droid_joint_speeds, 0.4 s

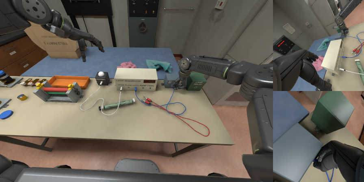R joints 98 36 -118 66 106 -75 121, 601 -249 45, -1 57 -82, -9 -82 -57, 6, tips 11 29 104, 19 48 106, 5 47 105, -8 36 47, -18 35 43. L joints -38 123 54 101 120 -53 -1, 527 216 316, 4 -8 -100, -78 61 -8, 81, tips 13 10 103, 18 -89 104, 3 -90 105, -11 -90 102, -24 -88 86. Torso joints 712. Base. Camera 133 3 520, 66 3 -75, 4 -100 0

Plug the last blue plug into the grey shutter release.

[0.00, 0.01, 0.00, 0.01, 0.00, 0.00, 0.01, 0.85, -0.004, -0.020, 0.001, -0.002, 0.019, 0.003, -0.001, 0.016, 0.003, 0.000, 0.000, 0.000, 0.000, 0.000, 0.000, 0.01, 0.00, 0.00, 0.01, 0.00, 0.00, 0.00, 0.00, 0.000, 0.000, 0.000, 0.000, 0.000, 0.000, 0.000, 0.000, 0.000, 0.000, 0.000, 0.000, 0.000, 0.000, 0.000, 0.000, 0.000, 0.000, 0.000]
